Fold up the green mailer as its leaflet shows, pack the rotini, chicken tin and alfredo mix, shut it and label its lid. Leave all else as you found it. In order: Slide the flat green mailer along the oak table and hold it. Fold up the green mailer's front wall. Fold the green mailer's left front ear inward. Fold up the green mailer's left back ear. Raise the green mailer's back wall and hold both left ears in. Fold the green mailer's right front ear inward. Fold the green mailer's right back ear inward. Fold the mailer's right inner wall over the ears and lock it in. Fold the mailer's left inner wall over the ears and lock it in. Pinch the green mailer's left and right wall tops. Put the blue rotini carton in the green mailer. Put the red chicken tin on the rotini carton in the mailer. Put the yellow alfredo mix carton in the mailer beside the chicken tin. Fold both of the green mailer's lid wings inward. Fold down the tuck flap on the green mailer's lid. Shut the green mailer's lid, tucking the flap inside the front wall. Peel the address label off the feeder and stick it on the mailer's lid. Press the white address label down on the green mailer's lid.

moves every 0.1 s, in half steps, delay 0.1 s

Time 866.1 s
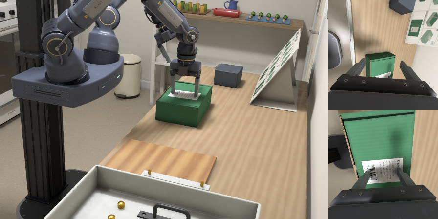C524 R526643607503600499595497469080e470532586 L523620654551585484581447474101e470517719

L515490529
hold
hold
L499498498501500502500
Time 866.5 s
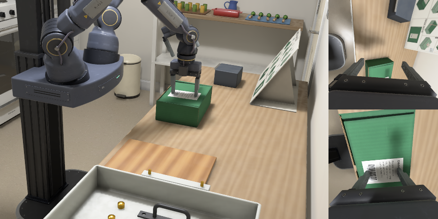C524 R526643607503600499595497469080e470532586 L528616664545588485584452473110e464516720

L499498498
R499498498
R499472498
R494448492500502497503
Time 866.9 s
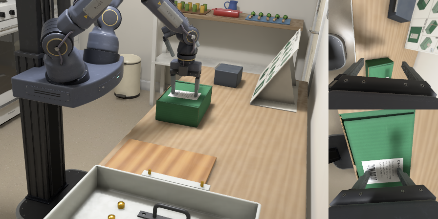C524 R526643607503600499595497469080e470532586 L529616664544588485584453473110e464516720

R485438484502506496500
R473446465504514495508
R462450444504522492500
R448454424505528491508
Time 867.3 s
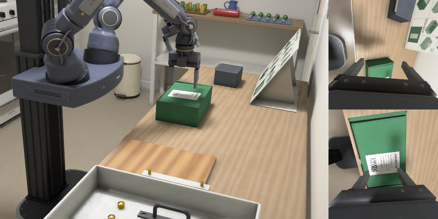C524 R524632603505600500593495465088e462526582 L528616664544588485584453473110e464516720

R437456409509534488500
R435460403507538487508
R435462403507538487500
R438464406507536487506
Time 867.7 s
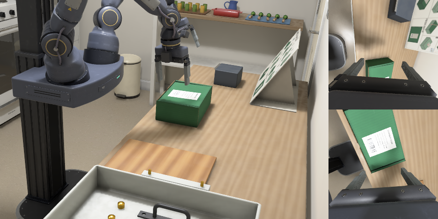C524 R514624587513599503584491446102e443516572 L528616664544588485584453473110e464516720

R442466416507532489500
R458474439504524492500
R481488472
L498500501
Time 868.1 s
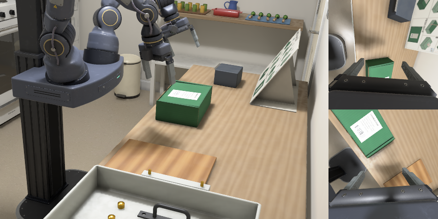C524 R501616568523597504566487426110e425513566 L528616664544588485584453473110e464516720

hold
R498498501500500500500
hold
hold
